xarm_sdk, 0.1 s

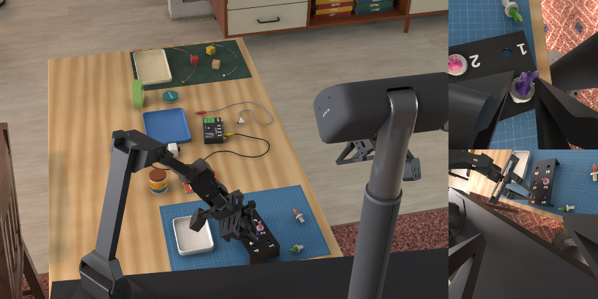R 253 -98 1071, 18 67 -72, 59 -66 -47, 66. L 291 111 809, -11 -56 -82, -98 21 -1, 18. Camera -881 284 2050, 78 -7 -63, -10 -100 -1
right.set_servo_cartesian([253.2, -97.7, 1071.3, -147.1, -31.1, 23.3])
right.set_gripper_position(850)
left.set_servo_cartesian([290.7, 111.3, 808.8, -179.2, -35.1, -102.5])
left.set_gripper_position(238)

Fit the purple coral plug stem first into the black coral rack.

right.set_servo_cartesian([253.2, -97.7, 1071.2, -147.2, -31.0, 23.4])
left.set_servo_cartesian([292.4, 109.8, 806.5, -178.8, -35.3, -102.3])
left.set_gripper_position(109)
